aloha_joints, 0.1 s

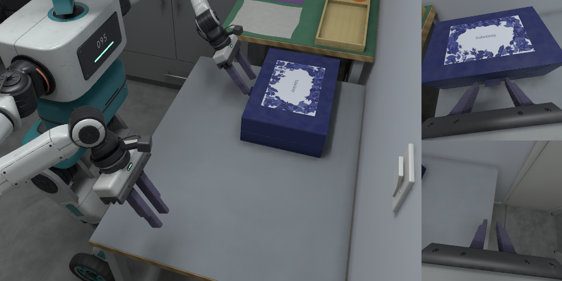R joints 82 80 -61 122 -97 89 41, 451 -360 219, 42 1 -91, 0 -100 -1, 26. L joints 103 75 -119 129 -131 58 68, 482 315 79, 57 0 -82, 1 -100 0, 75. Torso joints 314. Base. Camera 717 -773 945, -23 65 -72, 95 32 -1
[1.805, 1.308, -2.085, 2.245, -2.291, 1.004, 1.188, 0.59, 1.425, 1.392, -1.070, 2.129, -1.687, 1.558, 0.712, 0.20, 0.314, 0.000, 0.000, 0.000]

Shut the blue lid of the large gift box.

[1.908, 1.372, -2.016, 2.252, -2.069, 1.103, 1.018, 0.59, 1.425, 1.392, -1.070, 2.129, -1.687, 1.558, 0.712, 0.20, 0.314, 0.000, 0.000, 0.000]
